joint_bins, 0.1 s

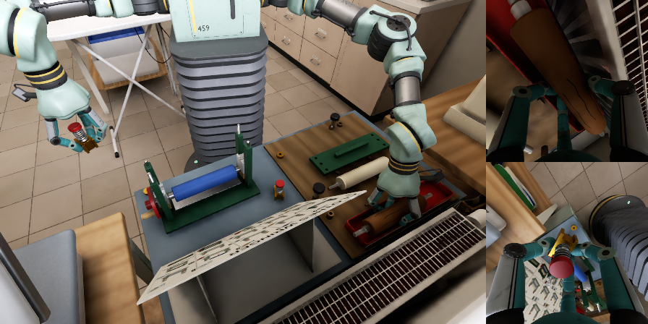R joints 98 58 -89 104 -125 119 52, 476 -330 979, 0 0 -100, -70 71 0, 20, tips 0 -28 146, 9 9 142, -8 9 142. L joints 80 41 -103 59 -116 65 24, 655 406 768, 27 9 -96, 91 31 29, 33, tips 0 35 146, 10 -16 141, -10 -16 141. Torso joints 331. Base. Camera 938 -23 1369, -66 7 -75, 13 99 -2

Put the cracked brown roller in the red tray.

128 128 128 128 128 128 128 8 128 128 128 128 128 128 128 128 128 128 128 128 128 128 128 128 32 128 128 128 128 128 128 128 128 128 128 128 128 128
